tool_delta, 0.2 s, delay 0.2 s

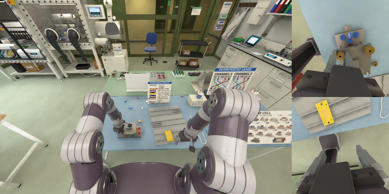R 258 681 267, 0 100 1, 100 0 1, 94. L -203 772 387, 0 100 0, 37 0 93, 25. Base. Camera 868, 0 69 72, 100 0 0

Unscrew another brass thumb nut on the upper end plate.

R500500500500500500500 L501500500499500391494 B500500500
